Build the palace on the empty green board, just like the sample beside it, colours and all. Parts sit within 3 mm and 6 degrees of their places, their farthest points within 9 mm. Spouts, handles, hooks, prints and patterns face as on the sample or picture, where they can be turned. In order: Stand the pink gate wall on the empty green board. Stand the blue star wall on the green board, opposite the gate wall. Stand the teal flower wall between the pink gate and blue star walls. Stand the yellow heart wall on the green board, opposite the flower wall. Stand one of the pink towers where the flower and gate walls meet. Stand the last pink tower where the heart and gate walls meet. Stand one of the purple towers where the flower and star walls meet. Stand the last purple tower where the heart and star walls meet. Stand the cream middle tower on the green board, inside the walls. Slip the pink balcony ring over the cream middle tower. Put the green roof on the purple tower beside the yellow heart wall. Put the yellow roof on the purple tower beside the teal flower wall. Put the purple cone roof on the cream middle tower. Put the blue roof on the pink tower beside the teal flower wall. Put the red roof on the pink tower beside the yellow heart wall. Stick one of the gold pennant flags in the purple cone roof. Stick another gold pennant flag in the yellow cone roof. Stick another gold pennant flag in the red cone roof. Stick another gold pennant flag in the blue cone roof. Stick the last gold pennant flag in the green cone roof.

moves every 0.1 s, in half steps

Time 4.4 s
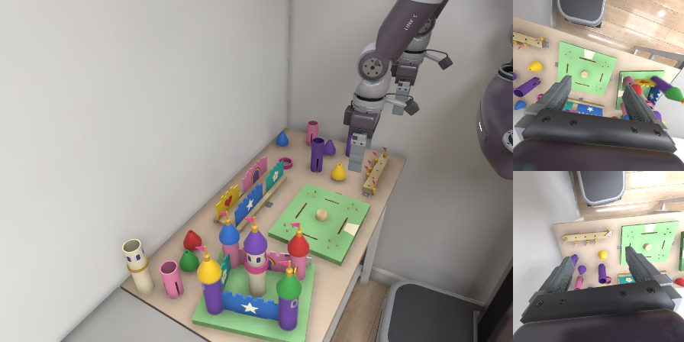C536 R599620486501600500455500411094e634501482 L555622428499600500455500411094e590507411

R502498499 L502498499
B502503499
B507511497
B515521495
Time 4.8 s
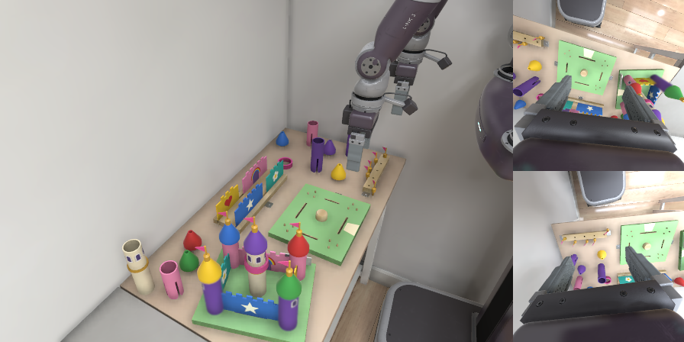C536 R598619485501600499455500411094e632502481 L553622427499600500455500411094e588507411

B522531492
B528539490
B533545488
R497500499 B536549487
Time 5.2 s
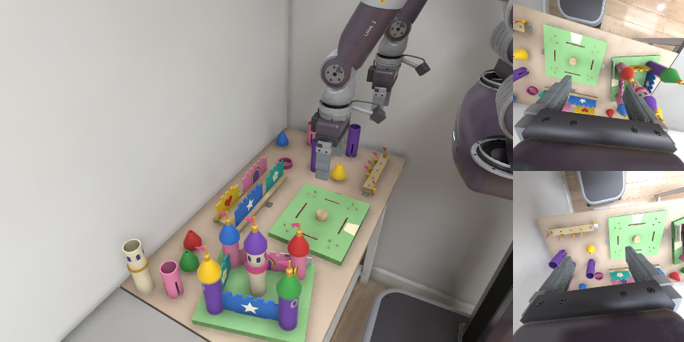C536 R579619476501600500452500412094e616502473 L533622420499600500452500412094e570507404

B537551486
B536550486
B534547487
B531543489
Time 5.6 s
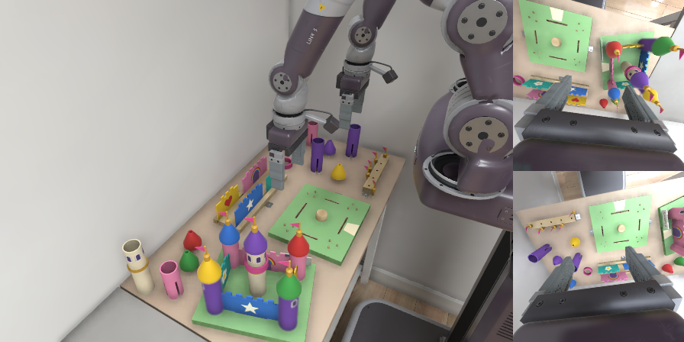C536 R557620467501600500448500414094e594502462 L509623413500600500448500414094e546507395

B526536491
B519527493
B512517495
hold
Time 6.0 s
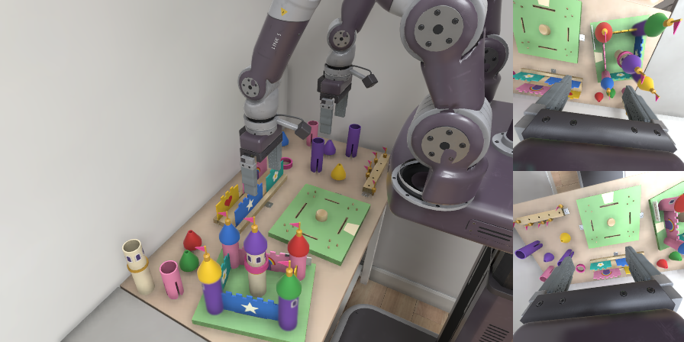C536 R546620463501600500447501415094e582501457 L497623410500600501447500415094e532507391

hold
hold
hold
hold
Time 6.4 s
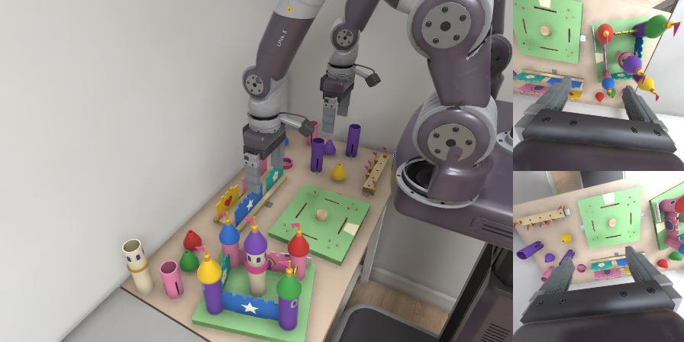C536 R548620464501600500447500415094e582501457 L498622411499600500447500415094e531507391

hold
hold
hold
hold
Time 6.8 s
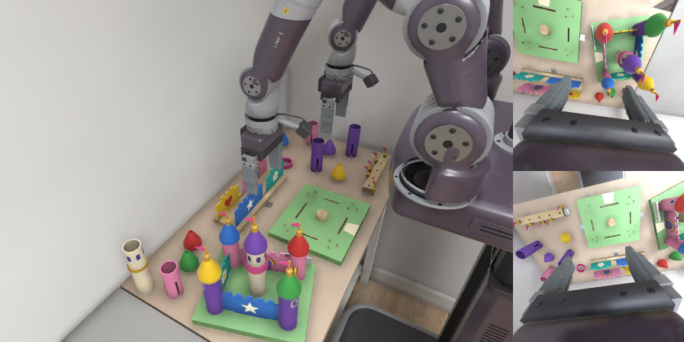C536 R547620464501600500447500415094e581502457 L498622410500600500447500415094e531507391

R504500501
R500506500e498508501 L500498500e504504499
R500512500e500514500 L500498500e507506496
R502518499e502520499 Le513508494
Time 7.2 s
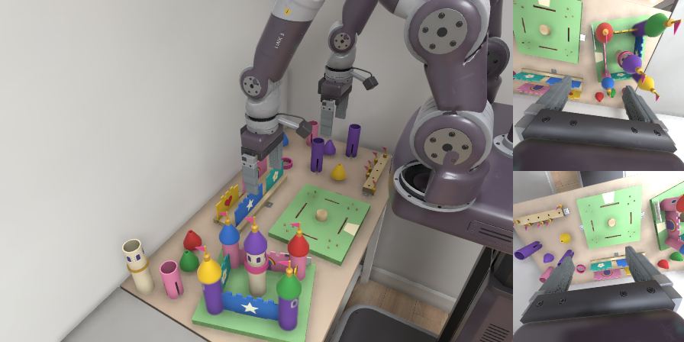C536 R547622464501600500447500415094e581503457 L498623410500600500447500415094e532508390

R504524499e500526500 Le516512490
R504530499e500532500 L502496499e520516489
R502532499e500536500 L502496499e521518488
R502536499e500538500 Le521520488
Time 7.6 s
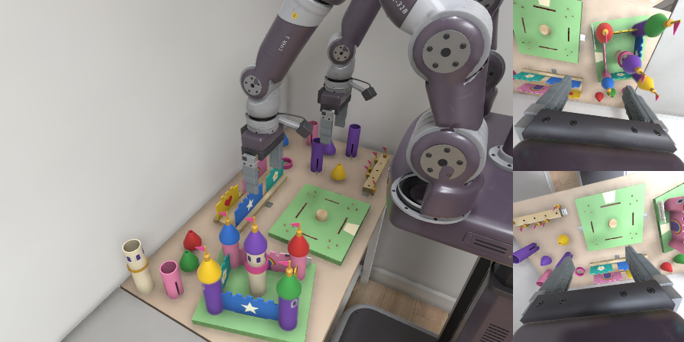C536 R547629464501600500447500415094e581510457 L498622410499600501447500415094e536511388

R502538499e498540501 Le520522489
R502538499e498540501 Le520522489
R502538499e498538501 Le520524489
R502536499e498538501 Le520524489
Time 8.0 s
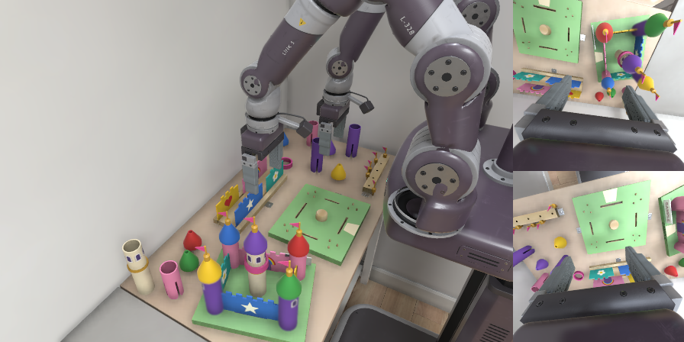C536 R547638464501600500447500415094e581518457 L498622410499600501447500415094e541516385

R502534499e502536499 L502500499e518526490
R502528499e504534501 Le516526490
R502524499e504528499 Le513522494
R503518501e500520500 Le509514495
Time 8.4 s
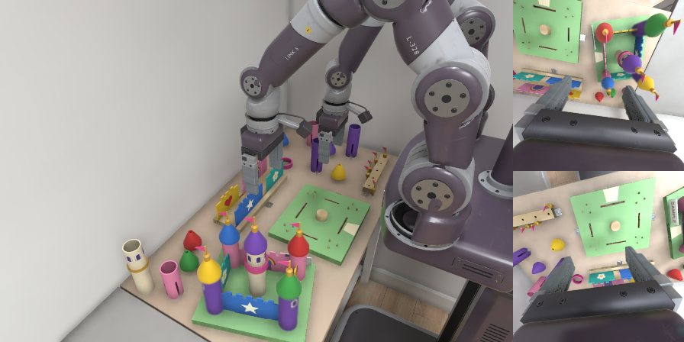C536 R547644464501600500447500415094e581525457 L498622410499600501447500415094e544521383

R503512501e498512501 L502500499e504510499
hold
hold
hold
R486506509501486502460
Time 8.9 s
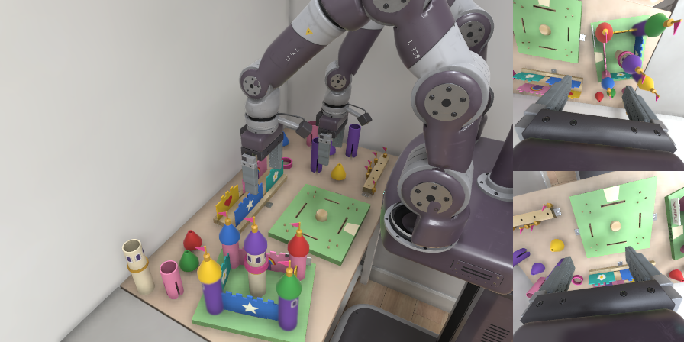C536 R547645464501600500447500415094e581527457 L498622410500600500447500415094e545522383

R467514520501470502460
R444524534501456502460
R430530543501444502470
R423532547502436499500
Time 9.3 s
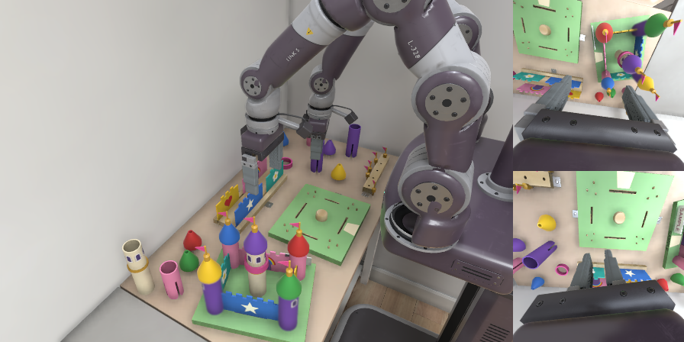C536 R536650471500600499476500403024e572533461 L498622410499600500447500415094e545522383

R421532548503434501500
R421532548501434502500
R421532548501434502500
R421534548503434501500
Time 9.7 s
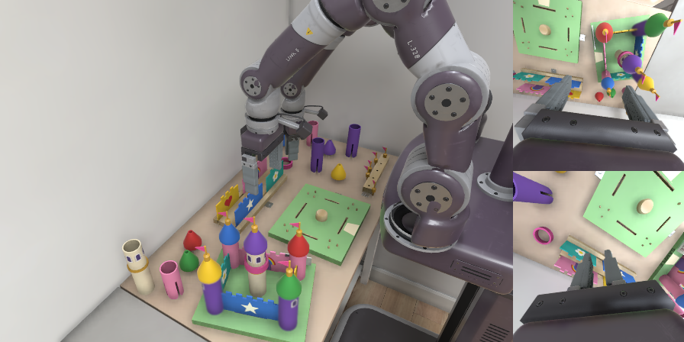C536 R519658481501600499525499403024e561546468 L498622410499600500447500415094e545522383

R421534548503434501500
R421536548501434502500
R422538545501436504500
R431536540501444504500
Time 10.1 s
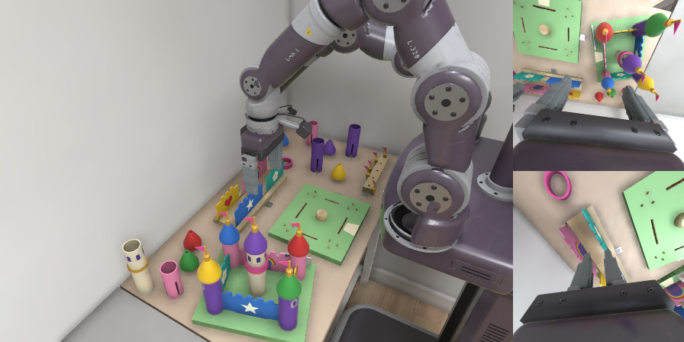C536 R502666492501600499568499427024e551563474 L498623410499600500447500415094e545522383

R444532534501454502500
R462528524501468502500
R479522513503482503500
R491510505503492503500
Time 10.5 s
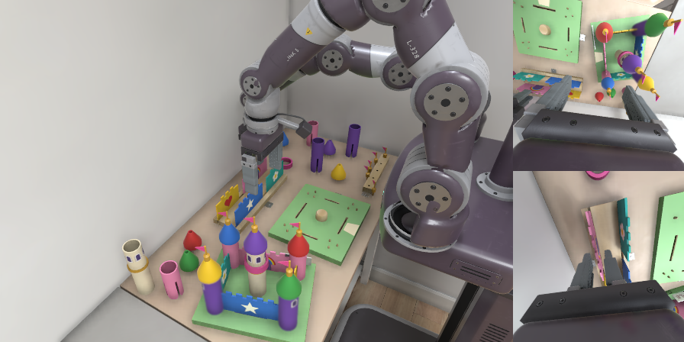C536 R493673497501600500584499446024e547577477 L498623410500600500447500415094e545522383

hold
R500498500
hold
R503500501
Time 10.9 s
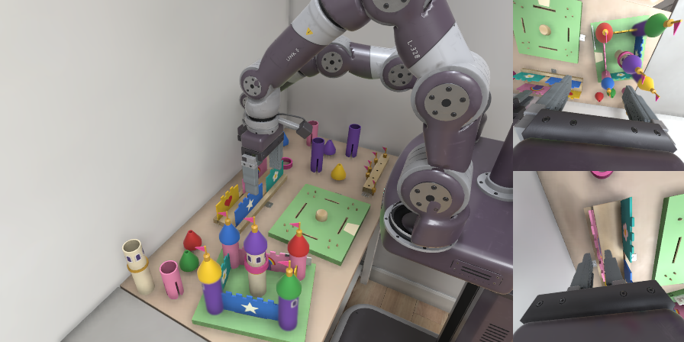C536 R492673497500600500585500447024e547577477 L498622410500600500447500415094e545522383

R502512499
R502522499
R502528499
R502526499
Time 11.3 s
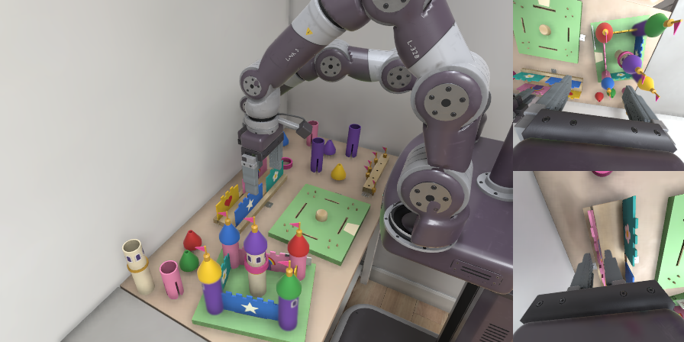C536 R492678497500600500585500447024e546581477 L498622410500600500447500415094e545522383

R502522499
R502514499
R502508499
hold
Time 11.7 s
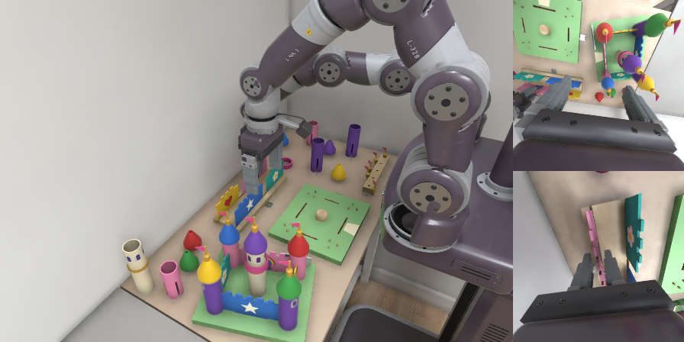C536 R492682497500600500585500447024e546584477 L498623410500600500447500415094e545522383

hold
R502496499500500500476
hold
hold
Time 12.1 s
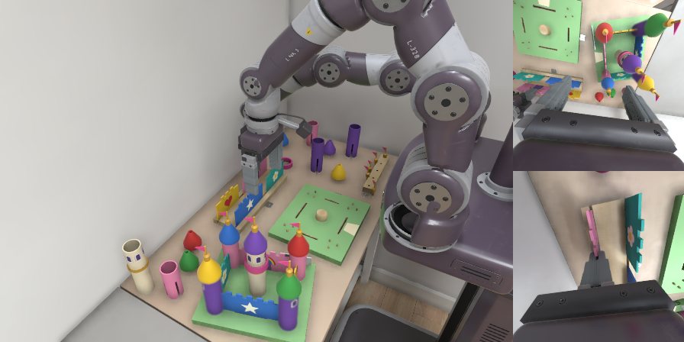C536 R492681497500600500585500447003e546584477 L498623410500600500447500415094e545522383

hold
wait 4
R504496499
hold
hold
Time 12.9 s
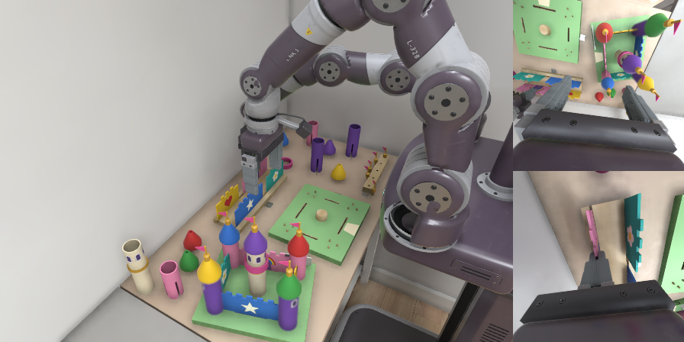C536 R492681497500600500585500447003e546583477 L498623410500600500447500415094e545522383

hold
R504482499
R504462499
R505438496
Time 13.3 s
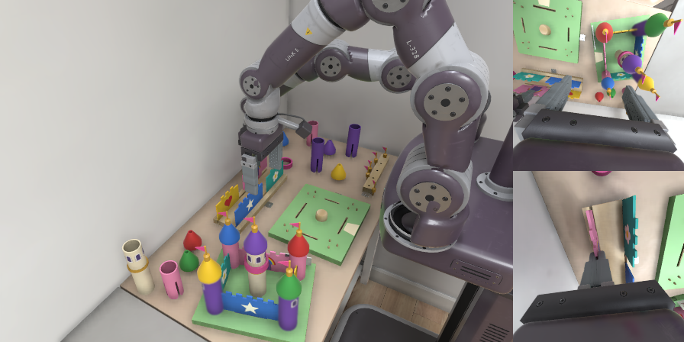C536 R492676497500600500585500447003e546580477 L498623410500600500447500415094e545522383

R508422493
R514420485
R521426474
R528438465
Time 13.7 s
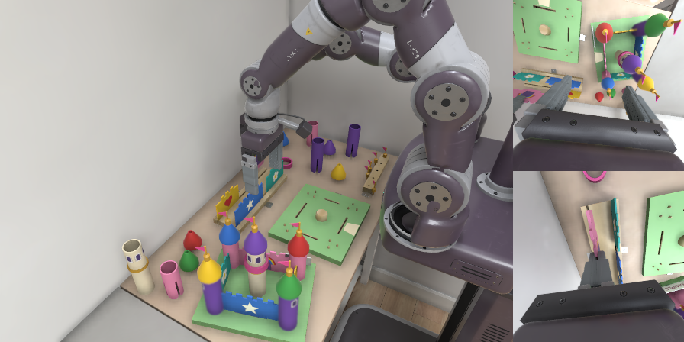C536 R495660493499600501585501447003e550565474 L498623410500600500447500415094e545522383

R534452457
R543470445
R552484436
R563500426497500499500
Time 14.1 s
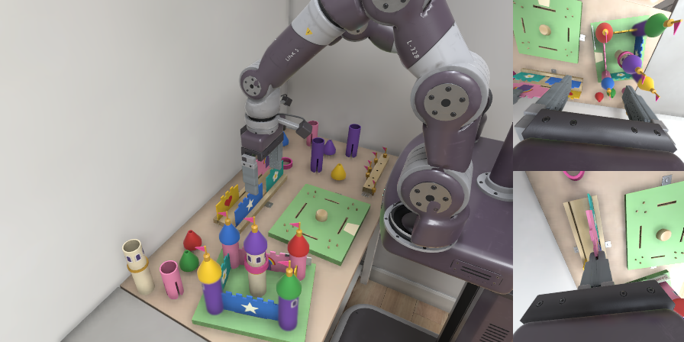C536 R504654481499600501585501447003e555552467 L498623410500600500447500415094e545522383

R570512421
R577518423
R581522426
R583524427
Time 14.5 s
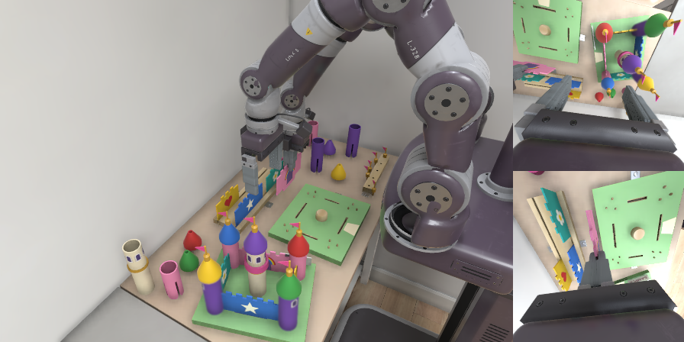C536 R521659464500600500585501447003e560544459 L498623410500600500447500415094e545522383

R586524431
R589524434
R591524438
R594524441
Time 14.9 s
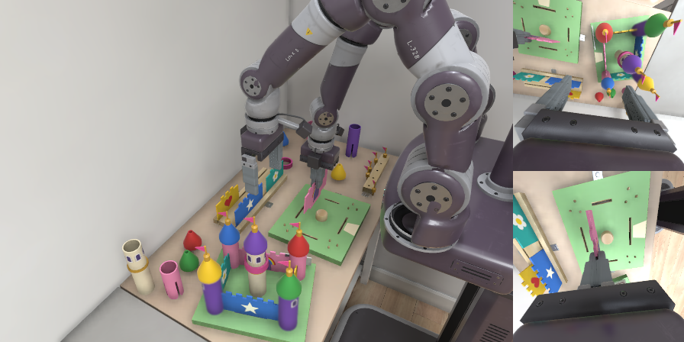C536 R539664450500600501585501447003e565541451 L498623410500600500447500415094e545522383

R593526445e504498463 Le500502500
R584534455e495512466
R571540465e478524467 Le502506499
R547540478e471530476
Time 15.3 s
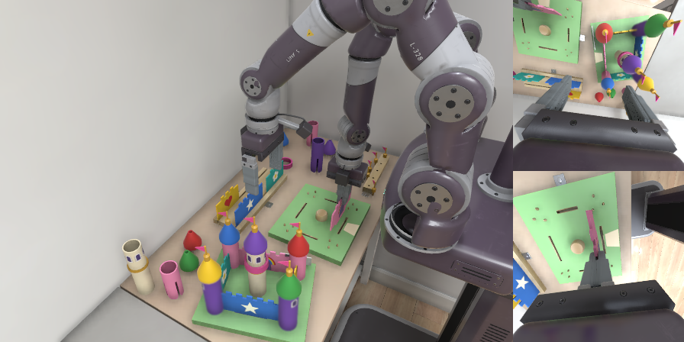C536 R556671441500600500585500447003e564543443 L498622410500600500447500415094e545523383

R524532490e474528486
R509518497e486518496
Re496506499
hold
hold
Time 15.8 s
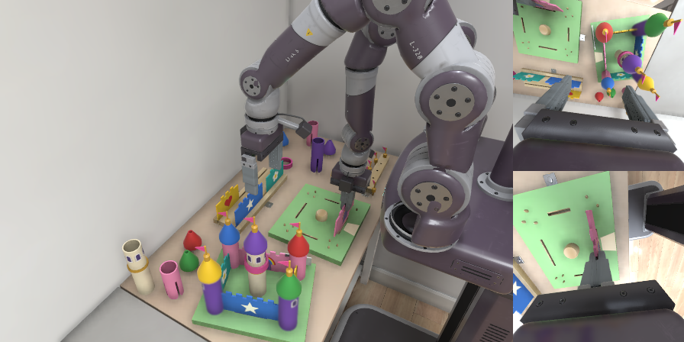C536 R557675441500600500585500447003e560547441 L498623410500600500447500415094e545522383

R502500499
R502504499
R503506501
R503508501
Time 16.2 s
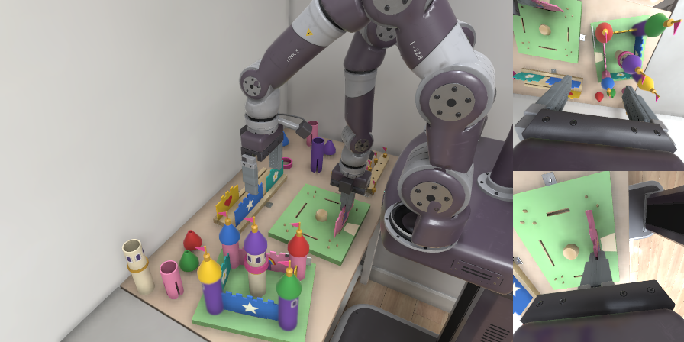C536 R557676441500600500585500447003e559548441 L498623410500600500447500415094e545522383

R503510501
R502510499
R502510499
R502510499
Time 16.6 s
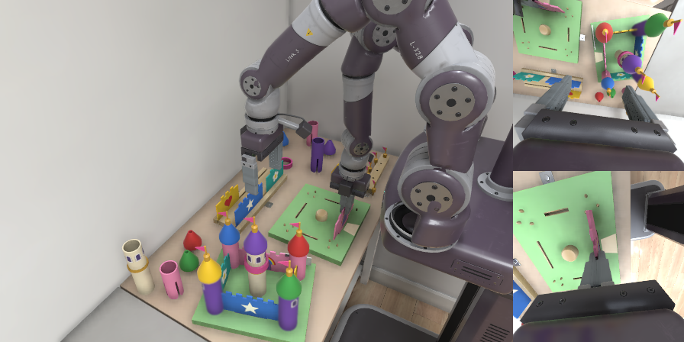C536 R557678441500600500585500447003e558551440 L498623410500600500447500415094e545522383

R503510501
R503510501
R503512501
R503512501 L503498501
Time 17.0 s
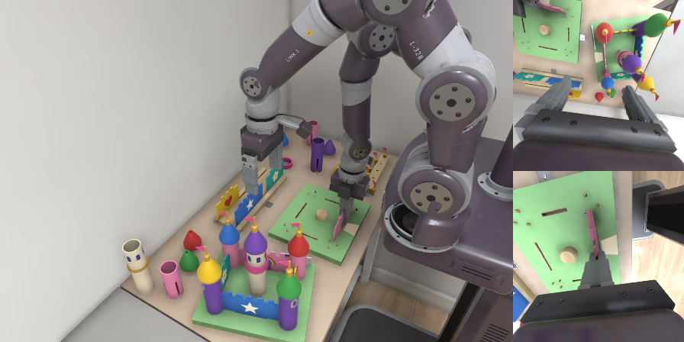C536 R557681441501600501585500447003e557553440 L498623410500600501447500415094e545522383

R502498499
R503498501
hold
hold
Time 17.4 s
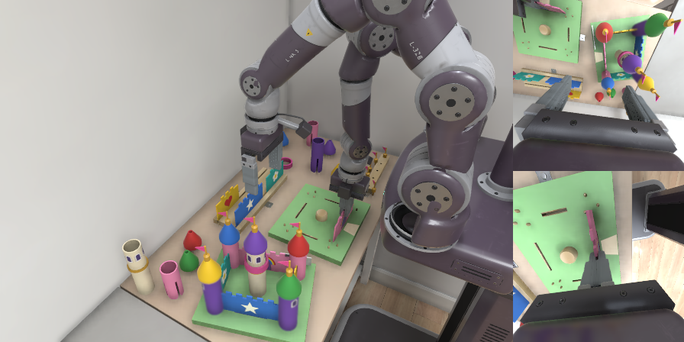C536 R557680441500600500585500447003e557553441 L498623410500600500447500415094e545522383

hold
hold
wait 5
R503498501500500500521
hold
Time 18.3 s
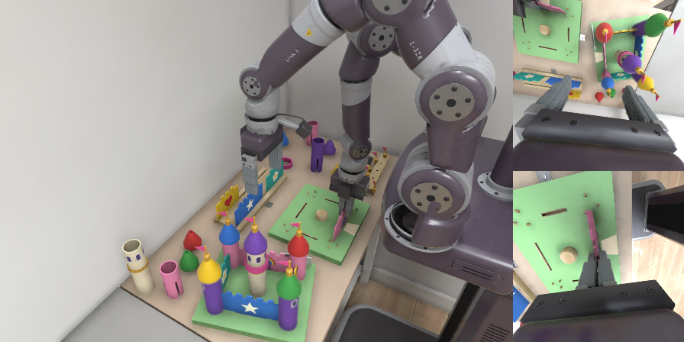C536 R557680441500600500585500447022e557553441 L498623410500600500447500415094e545522383

hold
R502500499
R502490499
R502470499
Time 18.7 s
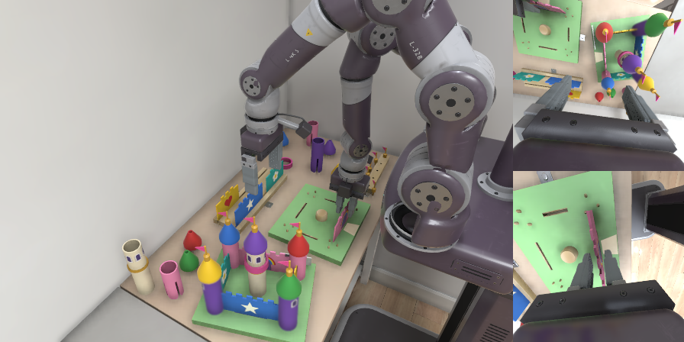C536 R557679441501600500585500447024e557552441 L498623410500600500447500415094e545522383

R498458501
R489460504
R465468510
R434474518
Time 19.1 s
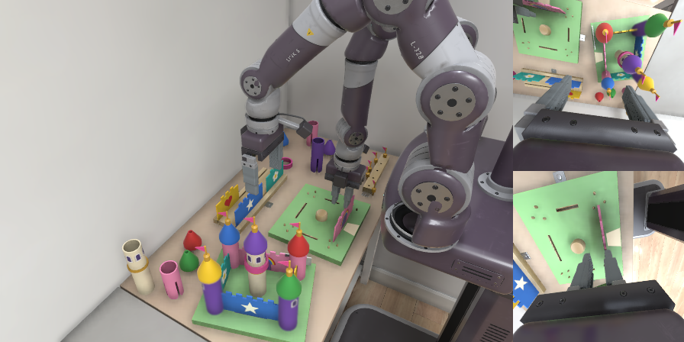C536 R551671442500600500585500447024e561545443 L498622410500600500447500415094e545522383

R413480523
R401488527
R400494528501500502500
R400496528
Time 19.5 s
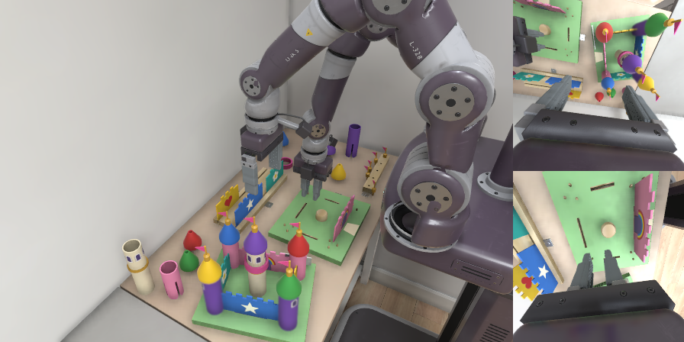C536 R530669448501600500585499447024e558546448 L498623410500600500447500415094e545522383

R400496528
R399498526
R399502526
R399504526
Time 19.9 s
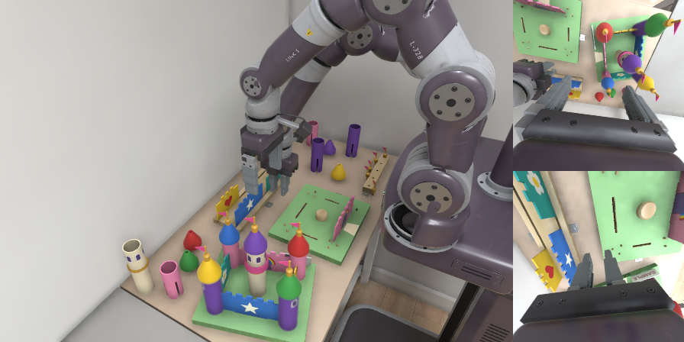C536 R507669454501600500585499447024e551555452 L498623410499600500447500415094e545522383

R403506526
R413508523
R430512517
R453514512
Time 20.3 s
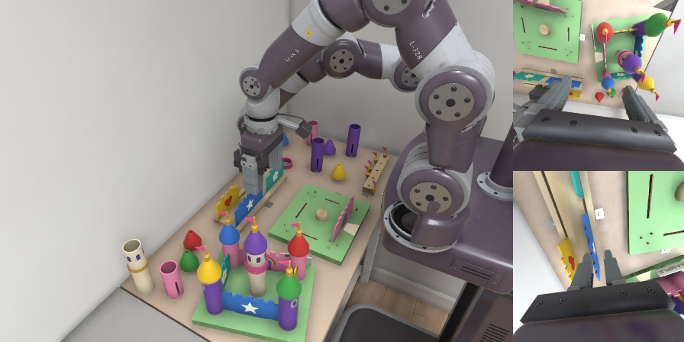C536 R490672459501600500585499447024e544569455 L498623410500600500447500415094e545522383

R477514506
R492506503
hold
hold
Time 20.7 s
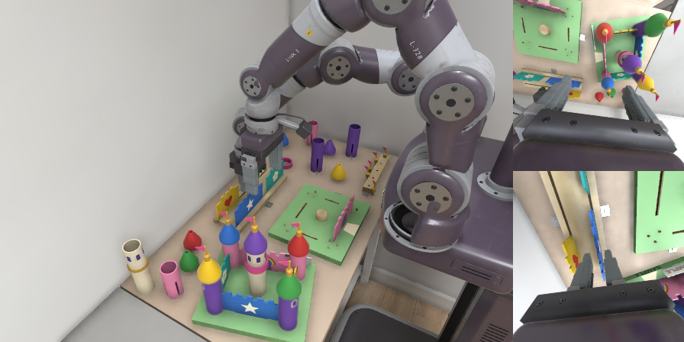C536 R488673459500600500585500447024e543573455 L498623410500600500447500415094e545522383

R502500499
R502510499
R502528499
R502538499
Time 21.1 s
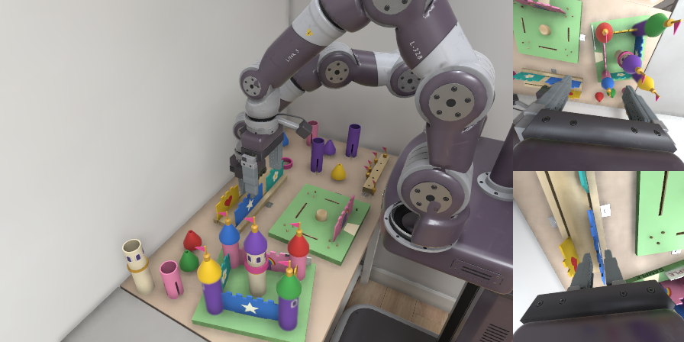C536 R488677459500600500585500447024e542575455 L498623410500600500447500415094e545522383

R502534499
R502522499
hold
hold
